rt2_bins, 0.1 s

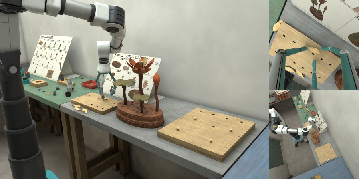R 509 -24 56, -1 5 -100, 13 -99 -6, 61, tips 0 -37 199, 32 18 199, -31 18 200. Base. Camera -303 -1208 543, 63 71 -31, 74 -68 -4

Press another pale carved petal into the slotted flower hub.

0 128 128 125 128 128 128 166 128 128 128 128 128 128 128 128 128 128 128 128
